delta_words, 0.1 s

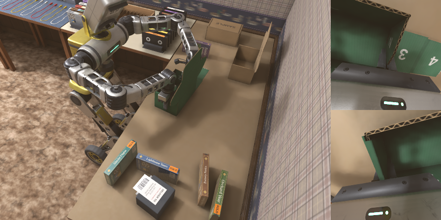R 47 965 877, 0 100 0, 50 0 87, 9. L 158 969 1076, -15 99 8, 49 0 87, 3. Base. Camera 1009, 3 75 66, 100 -4 0

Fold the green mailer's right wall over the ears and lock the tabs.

R down 20 tipaway 0 close 9 L left 1 down 13 away 4 tipaway 1 ccw 1 tipleft 2 close 3 B500500500
